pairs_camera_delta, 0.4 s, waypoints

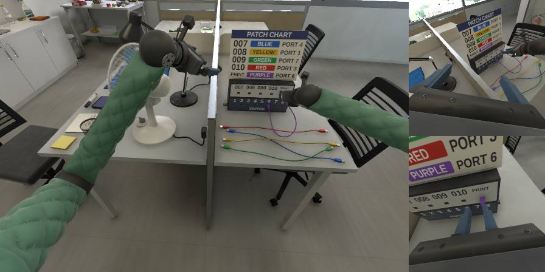R 384 -193 901, -1 -22 98, 100 -1 1, 26. L -1 -252 628, 53 -21 82, 65 72 -24, 110. Base. Camera 626, 0 -72 -69

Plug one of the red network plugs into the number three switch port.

R: position x=-53 y=+14 z=-35 rotation rx=-2.7 ry=-15.1 rz=-15.1 | L: position x=+0 y=+0 z=+0 | base forward=+0 left=+0 turn_left=+0.0
